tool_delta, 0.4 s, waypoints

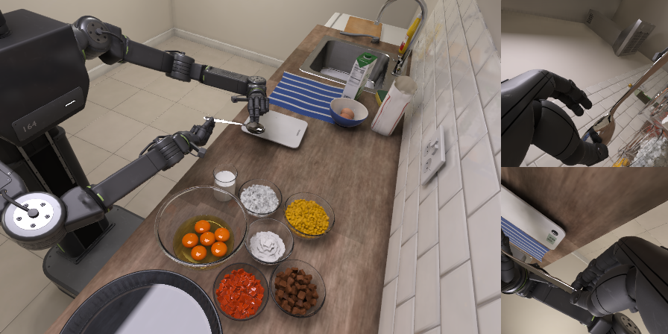R -67 535 683, 43 -38 82, 9 92 38, 0, tips 13 34 104, 18 44 106, 5 43 104, -9 36 47, -18 35 43. L 64 523 678, 7 47 -88, 8 88 47, 43, tips 12 -11 105, 20 -66 105, 5 -67 106, -8 -34 55, -18 -33 50. Camera 664, 7 73 68, 100 -10 0

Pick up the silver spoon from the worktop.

R501499500496500498500t500518493i498488495m500496498r500499500l500500500 L499511474500500500489t501491499i500504500m500505499r500500500l500500499
